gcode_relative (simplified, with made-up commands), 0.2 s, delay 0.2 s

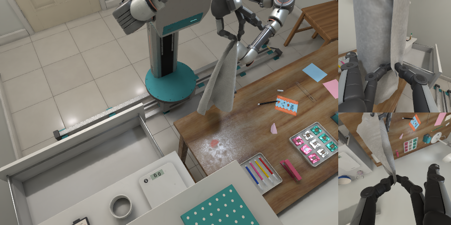R 639 -126 1302, 55 21 -81, 10 94 31, 0, tips 0 -7 144, 23 83 143, 0 5 149, -23 78 145. L 595 -93 948, 51 -85 -14, -86 -51 0, 0, tips 0 8 146, 23 -88 140, 0 -7 148, -23 -88 140. Base. Camera 1056 -612 1857, -43 24 -87, 48 88 1

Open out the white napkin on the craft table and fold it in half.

T1 G91 G1 X-8.0 Y-6.1 Z-3.9 A1.1 B0.8 C-3.2 S0.0
T2 G91 G1 X-5.9 Y14.5 Z5.4 A3.7 B0.0 C-0.5 S0.0
T2 M100 (ring) 0.0 2.3 0.7
